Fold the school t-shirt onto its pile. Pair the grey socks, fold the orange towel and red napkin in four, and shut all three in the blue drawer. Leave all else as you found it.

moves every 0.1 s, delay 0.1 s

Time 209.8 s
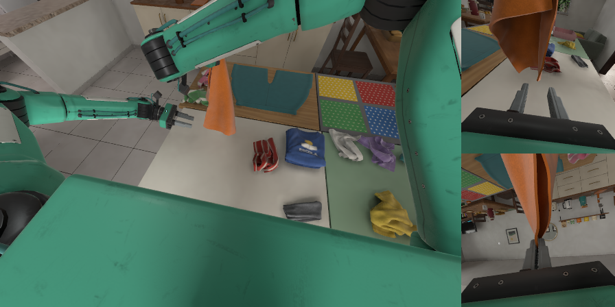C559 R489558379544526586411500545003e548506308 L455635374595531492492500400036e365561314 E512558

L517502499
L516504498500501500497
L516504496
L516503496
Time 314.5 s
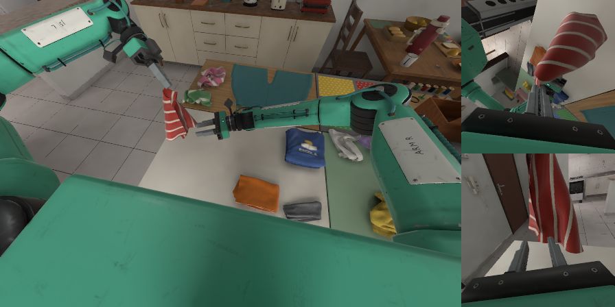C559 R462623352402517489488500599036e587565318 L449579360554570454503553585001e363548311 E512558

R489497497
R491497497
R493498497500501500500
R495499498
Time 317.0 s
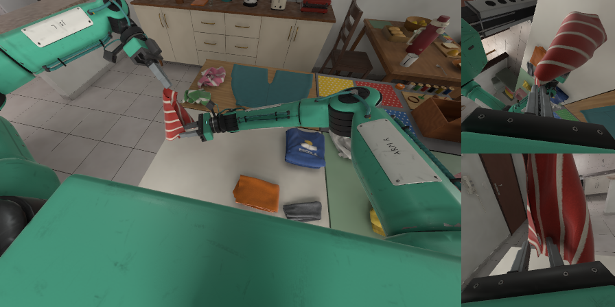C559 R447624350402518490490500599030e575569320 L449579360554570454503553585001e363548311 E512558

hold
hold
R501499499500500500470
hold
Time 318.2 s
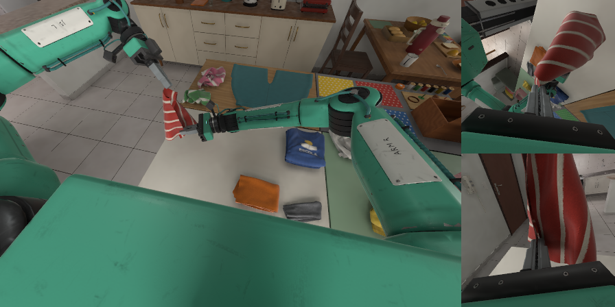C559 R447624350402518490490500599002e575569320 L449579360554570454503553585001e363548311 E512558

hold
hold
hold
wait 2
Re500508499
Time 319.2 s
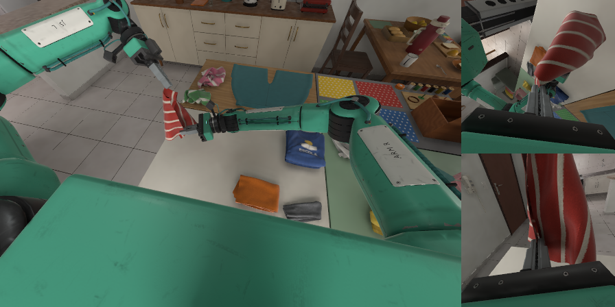C559 R447624350402518490489500599002e579578318 L449579360554570454503553585001e363549311 E512558

Re503525493
Re503524492
Re501525492
Re501525491
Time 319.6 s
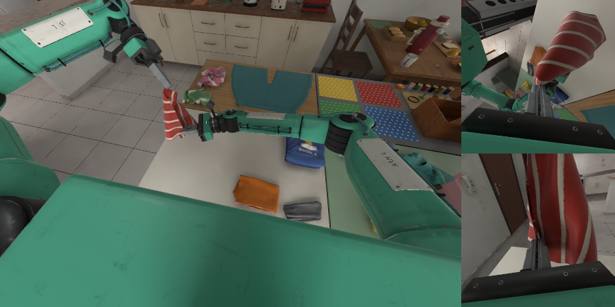C559 R447624350402518490489500599002e581588314 L449579360554570454503553585001e363548311 E512558

Re499526490
Re498526489
Re496527488
Re495528487
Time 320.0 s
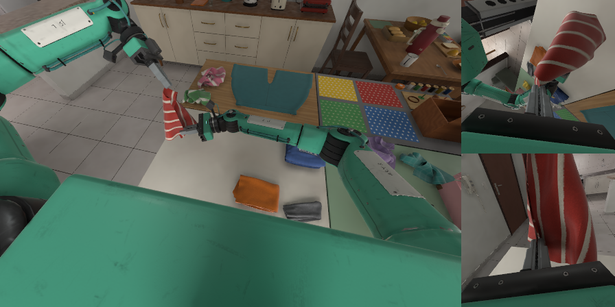C559 R447624350402518490489500599002e581596311 L449579360554570454503553585001e363548311 E512558

R501499499e494527486
R503498498500500499500e497514493 L500498499500499501500
R505497497501501497500e503497501 L498498498499497503500
R506495496501502495500e509483508 L496499498498495504500
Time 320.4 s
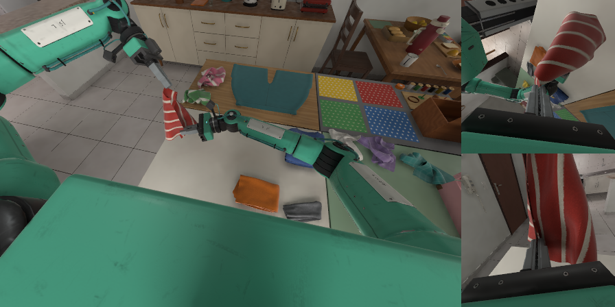C559 R447624350402519490490500599002e580606306 L449579360554571455502553585001e363548311 E512558

R508494496500502493500e511473512 L495499498497494505500
R511493495501502491500e514465513 L494499497497492507500
R512492494501503490500e514459514 L493499497496490508500
R512492494501503490500e511455514 L492499497496489508500
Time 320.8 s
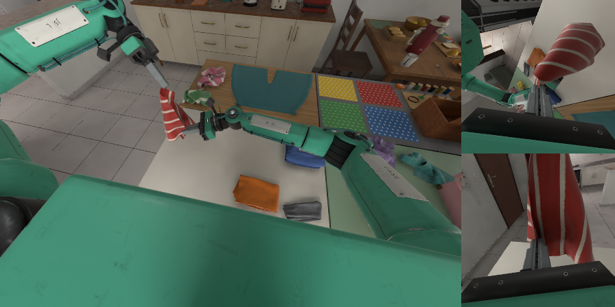C559 R451622348404529493493500600002e586595310 L446579360553573457489556582001e361547310 E512558

R512492494501503490500e509453512 L492499497496489508500
R511491495501503490500 L493499496496489508500
R511491495501503490500 L494500496496488507500
R511491495501503490500 L494499496497488507500
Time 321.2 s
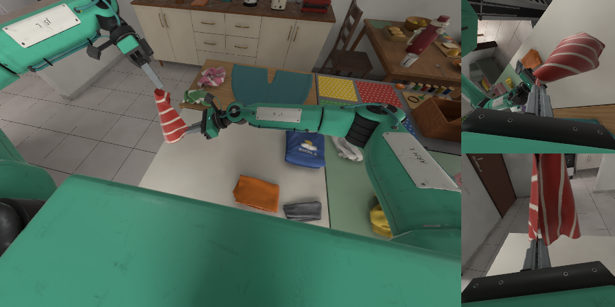C559 R456618346411545499499499600002e591567317 L442579359551577461466559573001e358546306 E512558

R510491495500503490500 L495500496497488508500
R509490495500503491500 L496501496496488508500
R509490495501502491500 L495501496496488507500
R509491495501502491500 L495502496497488506500
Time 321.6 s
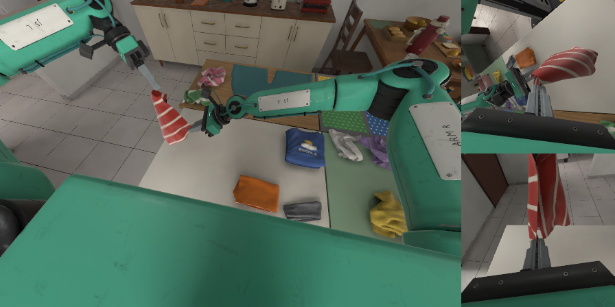C559 R460615345418557504503498600002e587544318 L440580358549580466447558562001e356546303 E512558

R508491495501503491500 L496503495497488506500
R507490495501503491500 L496503495496488507500
R508490496501502491500 L497502495496488507500
R508492496500502491500 L498503496497488506500
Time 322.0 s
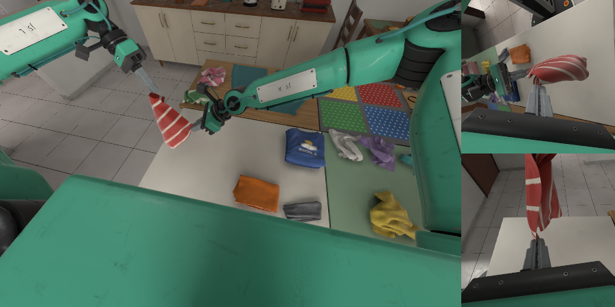C559 R464611344427568508507496600002e580524315 L437581356547583470431555547001e355546300 E512558

R508492496500503492500 L499503496497488506500
R506492495501503492500 L499503495497487506500
R506492496501502492500 L498503495497487506500
R506492496501502493500 L498503494497487505500
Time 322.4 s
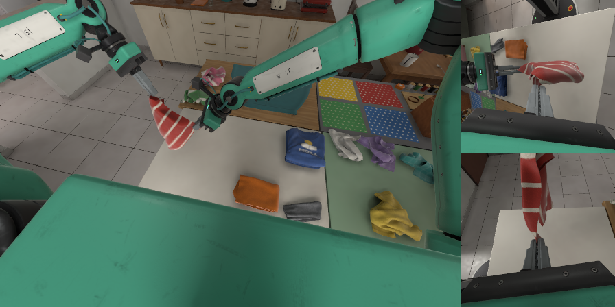C559 R467608342436576511510494599002e572509310 L436583355544586474419550530001e353547297 E512558

R506492496501502493500 L499503495497487505500
R506492496500503493500 L499504495497487506500
R506493496500503493500e482480488 L499504495498487506500
R506494496501502493500e482482488 L499504495498487505500e497497495
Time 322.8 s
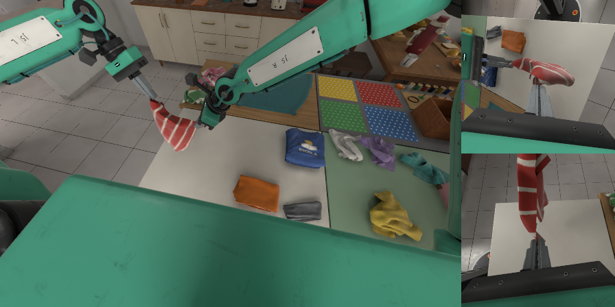C559 R469605341445583514513493599002e565499305 L435585354542588479411544510001e351547295 E512558

R505494496501502493500e484485490 L499504495498487504500
R505494497501502494500e486487491 L500503495498487504500
R505494497501502494500 L501504495497486504500
R505495496500502494500 L500504495497486504500
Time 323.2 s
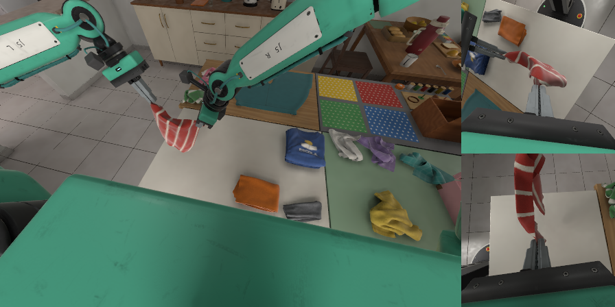C559 R471603341453587516515490598002e561493301 L435587352540590484408539493001e351546293 E512558

R505495496500502494500 L500505495498487504500
R504495496501502495500 L500505495498487504500
R504496496501501495500 L501504494498486504500
R504496496500501495500 L501504495498486504500
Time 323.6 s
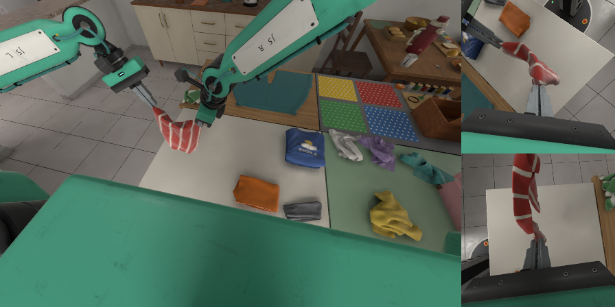C559 R473601339462591518517488598002e554487295 L434590350537592489410532469001e349547290 E512558

R504497497500502495500 L500504495498486503500
R505498497501502496500 L500505495498486503500
R504498496501501496500 L501505495499487503500
R504498496500501496500 L501505495499486503500
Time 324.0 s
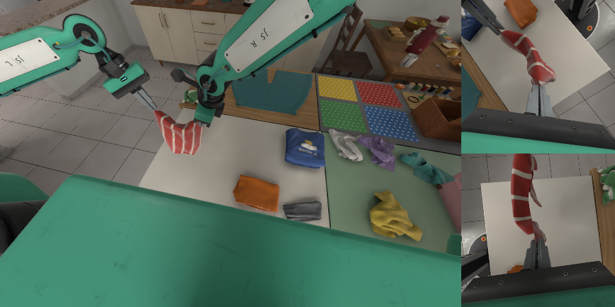C559 R475600339469593519518486597002e550484292 L434593349534594494418527450001e348548288 E512558

R505498496500502496500 L501505495498486503500
R505498496501501496500 L501504496498486502500
R504498496501501496500 L501504495499486502500
R504499496500501497500 L500504495499486502500
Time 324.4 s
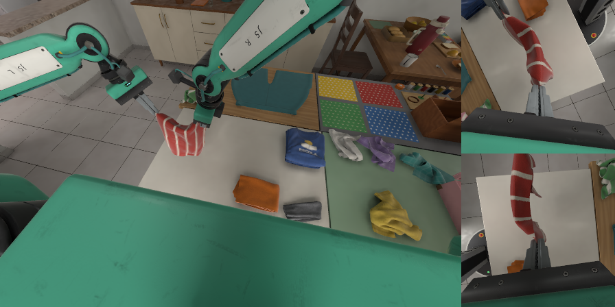C559 R476599337475595520519484597002e546482289 L434595347532595498430522433001e347549287 E512558

R504500495500501498500 L500504496499486502500
R504500496500501498500 L502504496499486502500
R504500496500501498500e500502502 L502504495500486502500
R504500496500501498500e503503504 L501504495500486501500
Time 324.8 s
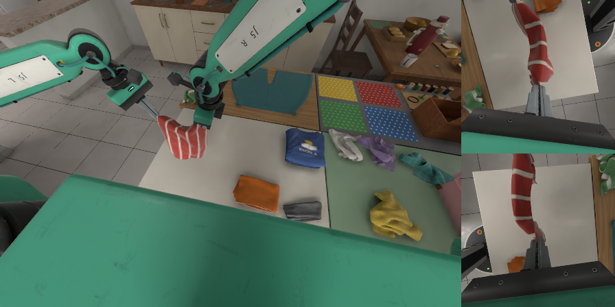C559 R477600336479596520520484597002e545482288 L435598346529596503445519419001e347550285 E512558

R504500496e502502503 L500504496499486501500
R504500496501500499500e499501501 L500504496499486501500
R504501495501500498500 L501503495500486501500
R503502495 L501502495500487500500
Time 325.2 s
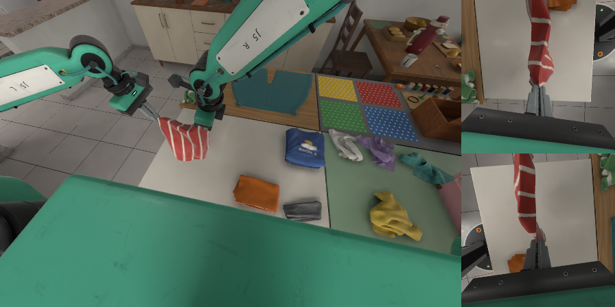C559 R479600335481596521520483596002e546481288 L434600345526596508461518410001e346551284 E512558

R503502496 L501502496500490500500
R503501497 L501502498500493500500
R503500498 L501501499500494500500
L501499498
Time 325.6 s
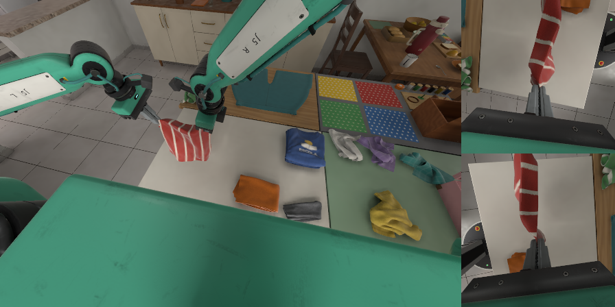C558 R480601334483596521520482596002e545481288 L434601344524596512476518405001e346551283 E512558

hold
hold
L501499499
hold
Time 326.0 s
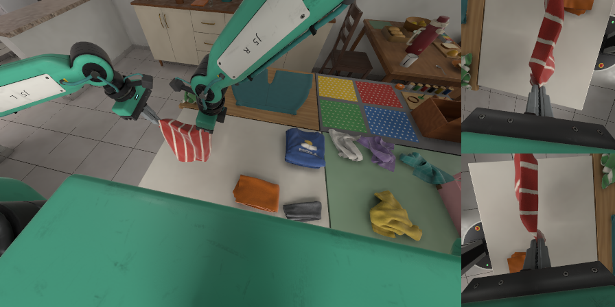C559 R480601334483596521520482596002e545481287 L434601343524596512479518404001e346551283 E512558

hold
hold
hold
hold
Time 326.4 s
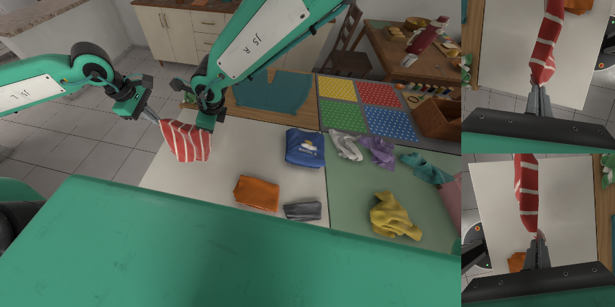C559 R480601334483596521520482596002e545481287 L434601344524596512479518404001e346551283 E512558

hold
hold
hold
hold
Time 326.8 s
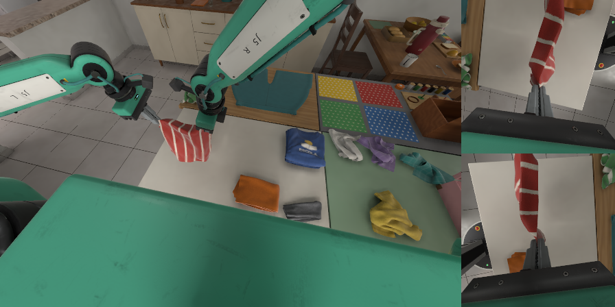C559 R480601334483596521520482596002e545481287 L434601344524596512479518404001e346551283 E512558

hold
hold
hold
hold
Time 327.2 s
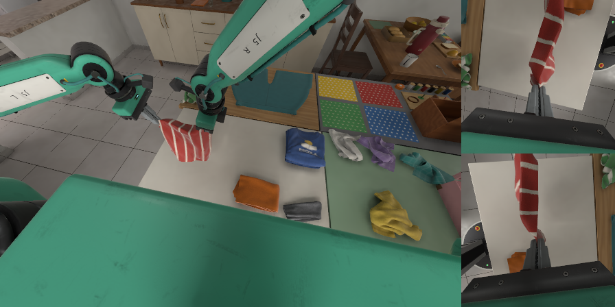C559 R480601334483596521520482596002e545481287 L434601344524596512479518404001e346551283 E512558

hold
hold
hold
hold
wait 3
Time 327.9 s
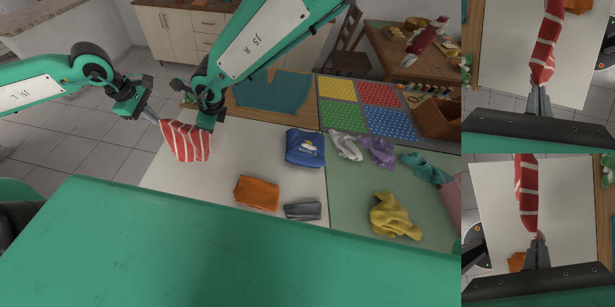C559 R480601334483596521520482596002e545481287 L434601344524596512479518404001e346551283 E512558

R504499499 L503499497500499500500
R507499499500499500500 L506499496500497500500
R510500499500497500500 L510499495500496501500
R513500499500495500500 L513499494499496501500
R517500500500494500500 L516500493499495500500
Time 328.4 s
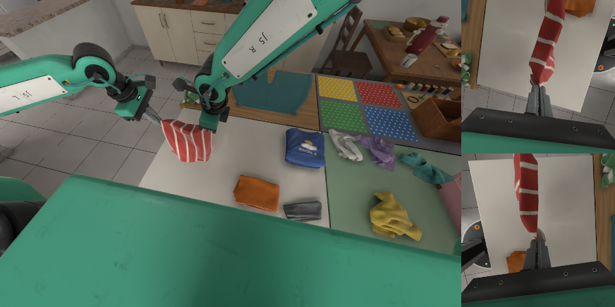C558 R482601334482596521518483597002e548481288 L437601343523596513483517403001e347551285 E512558

R520501501500494499500e523505509 L518501492499493500500e506492513
R520502501500494499500 L519502492499493500500
R520502502500494500500 L518502492499493500500
R519503502500494500500 L517504492499493500500
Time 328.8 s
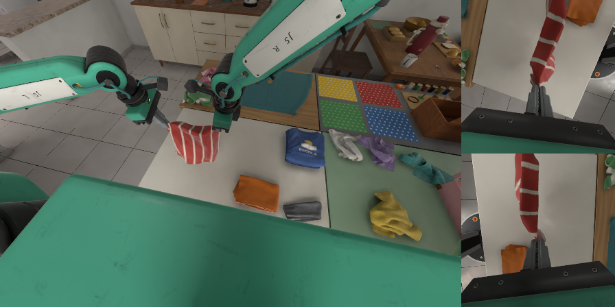C559 R490602335481596518508483598002e557482291 L444602340522597514492516402001e349548291 E512558

R519505502499494500500 L517504493499494500500
R518507504499494500500 L516506494499494500500
R516508506499494500500 L515508496499494500500
R512511507498496500500 L510511497
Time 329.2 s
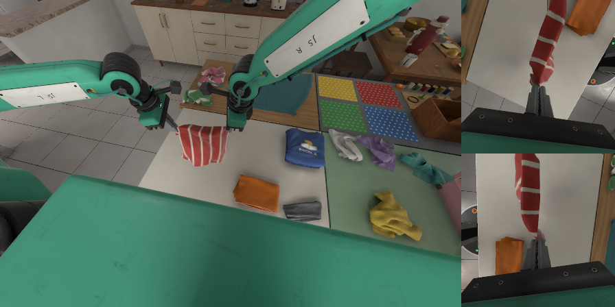C559 R498605337479597515499484599002e567486294 L451605337520597514502514401001e353546298 E512558

R507514508498498500500 L505513498500498500500
R503516506498499500500 L502515501499499499500
R501516505498500500500 L500516505498499499500
R500515507498500500500 L500516508498500500500
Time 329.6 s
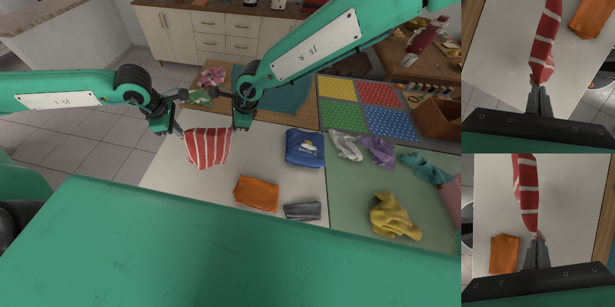C559 R501612341479597511495488599002e571494301 L453612338520597513505512401001e355548302 E512558

R500513510498500500500 L500513511498500500500
R501509513498500500500 L500508514498500500500e506498508
R500505516 L500504516498500500500
R500502518499500500500 L500502518498500500500
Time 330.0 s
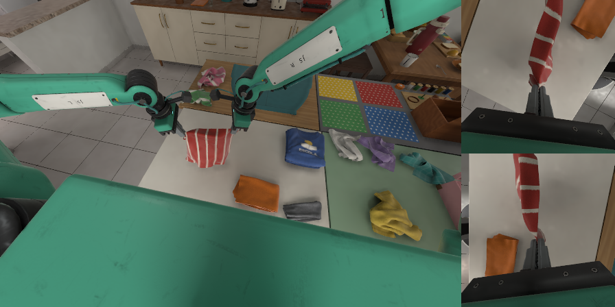C559 R501617345479597508495491599002e572500305 L453617343520597510506509401001e357548304 E512558

R499502518499500500500 L500502518
R500502518499500500500 L500502518499500500500
R500502518499500500500 L500502518
R500502518499500500500 L500502517499500500500
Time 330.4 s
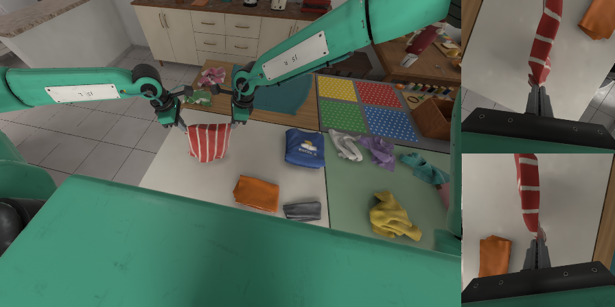C559 R500619355479598505495493600002e573508310 L453619352520598507505506400001e360548308 E512558

R500503517499500500500 L500503517
R500505517499500500500 L500504517499499500500
R500507516499500500500 L500506517498499500500
R500508516498500500500 L500508516498500500500e510498511
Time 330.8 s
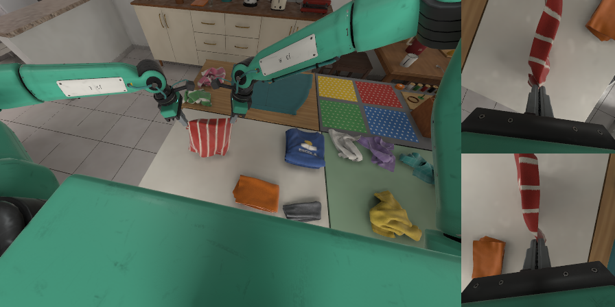C559 R500621363479598503495496600002e572515313 L452621360521598505506504400001e363549312 E512558

R501509516498500500500 L499509515e511498511
R501510515499500500500 L499509515499500500500e509504510
R500510514499500500500 L500510514498500500500e510505511
R500511513499500500500 L500511514
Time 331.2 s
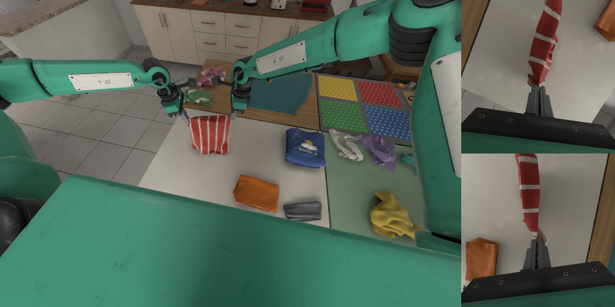C559 R500625370479598500495499600002e570524316 L452625368521598502506501400001e366549316 E512558

R500511513e499528509 L500511514
R500511514e500530509 L500511513
R501513514e496527507 L500512513500500500500
R500513513500500500500 L500513513
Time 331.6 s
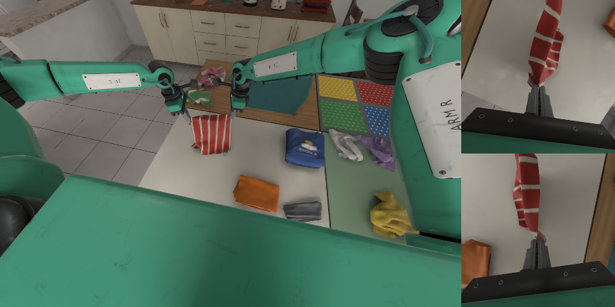C559 R499631377479598499495500600002e570534319 L451631374521598501506500400001e370550319 E512558

R500512513 L500512514
R500513513 L500513513
R501513512e493526504 L500513512
R501514511e494530504 L500513511
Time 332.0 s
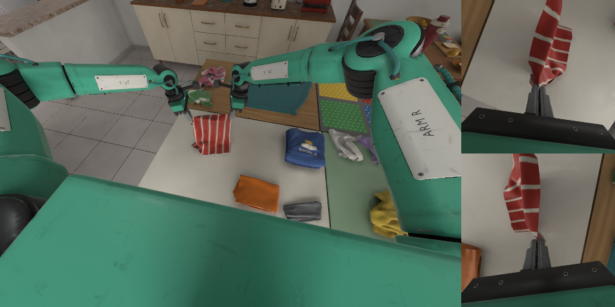C559 R499637383480598499495500600002e567543321 L451637381521598501506500400001e373553322 E512558

R501514511e492529503 L500513511
R500512509e489522502 L500512510
R500510507 L500510507
R500507505 L500507504
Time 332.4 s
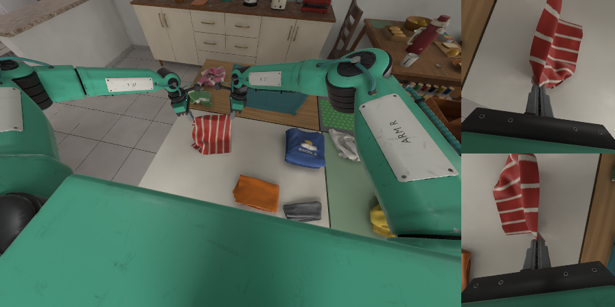C559 R499643388479598499495500600002e565551321 L451643385521598501506500400001e376555324 E512558

R501505502 L500504502
R501501501 L501501501
R501500499
hold
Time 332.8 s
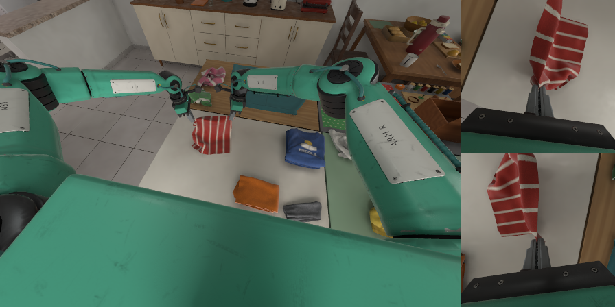C559 R499646390479598499495500600002e562554322 L450646387521598501506500400001e377557326 E512558

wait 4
L501498499
hold
hold
L501499499499500500500
hold
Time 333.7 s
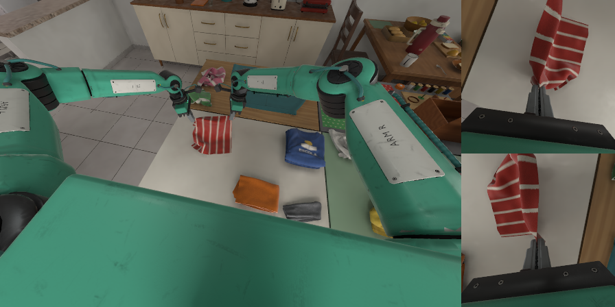C559 R499646390479598499495500600002e563554322 L451646387521598501506500400001e377557326 E512558

R501497498 L500497498
R502494497 L500494497
R502490495 L500491495501500500500
R502488493 L500488493
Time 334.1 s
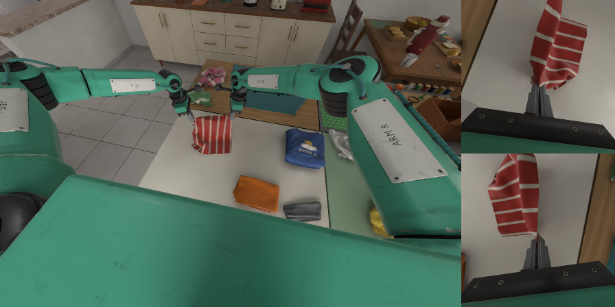C559 R499644389479598499495500600002e564552321 L451644387521598501505500400001e377556325 E512558

R503484492501500500500 L499484491501500501500
R503481489 L499481490
R504480488501500500500 L499480489501500500500
R504480488 L498481487
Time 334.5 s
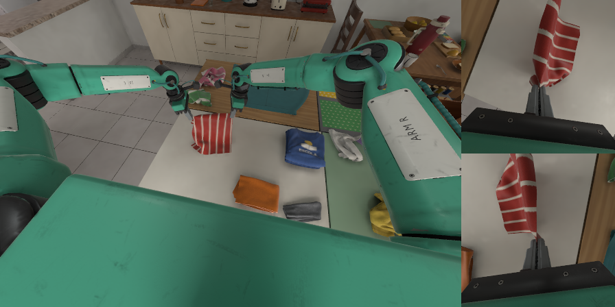C559 R500637385480598501495498600002e569544321 L450637383520598503506502400001e373553322 E512558

R503481487501500501500 L498481487501500500500
R503481486 L499481486501500500500
R504481485501500500500 L499481485501500500500
R504482485 L499482485501500500500
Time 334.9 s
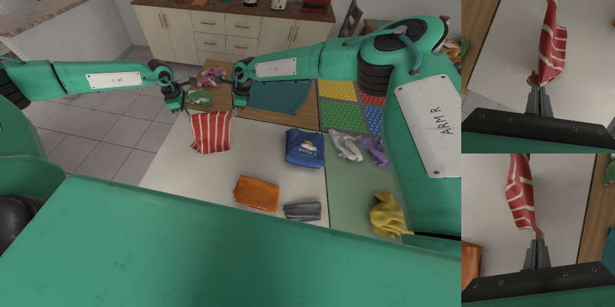C559 R501629380479598503495496600002e574535319 L449629377521598504506503400001e368550317 E512558

R503483484501500500500 L499483484501500500500
R503483484 L499484484501500501500
R504484484501500500500 L499484483501500501500
R504484483 L500484483
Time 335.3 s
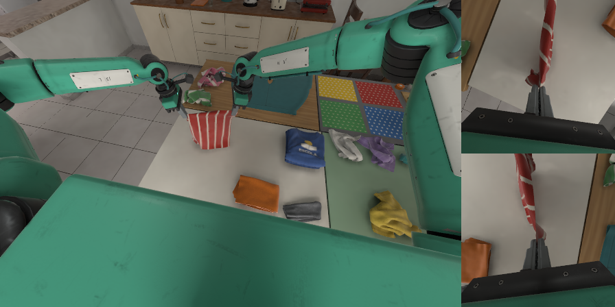C559 R502622373479598504495495600002e578527316 L449622371521598506505505400001e364548313 E512558

R504485482501500500500 L500485482501500500500
R504485482 L500486482
R504486481501500499500 L499486481501500501500
R504487481502500499500 L499487480501500501500
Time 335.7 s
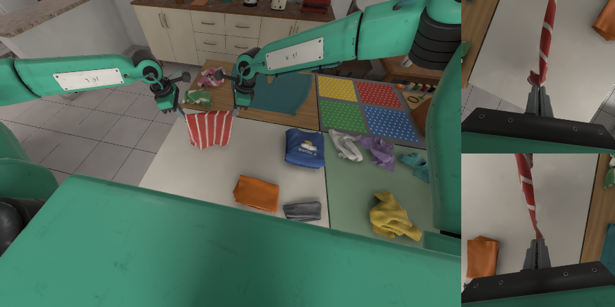C559 R502615366479597506495493600002e581518313 L449615363521597508505507400001e360547309 E512558

R505489481 L499488480501500501500
R505489480501500500500 L500489480501500501500
R504490480502500500500 L501490480502500501500
R503491479 L501491479e493497491
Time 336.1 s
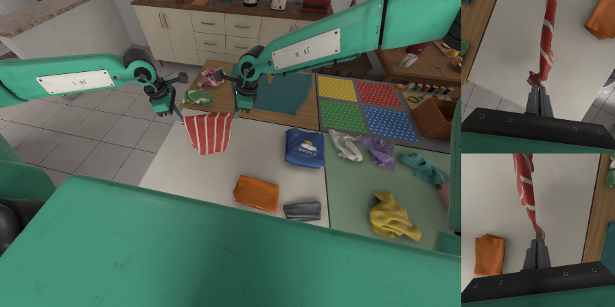C559 R503611359478597508495491599002e583513310 L449611356520597510505509401001e358547306 E512558

R503491479502499500500 L500491478501500500500e495495491
R503491479 L501492478501500500500e495499492
R503493480501500499500 L501493479502500501500e497501494
R503495483501500499500 L501495482
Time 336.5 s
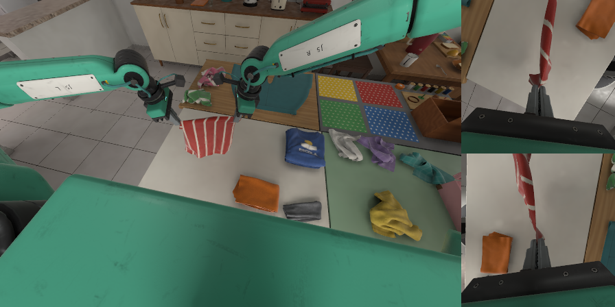C559 R504607349478597510495488599002e585504305 L450607346520597513505512401001e355546301 E512558

R502496486501500500500 L501496486
R502497490501500500500 L501497490501500500500
R502498493 L500498493
hold
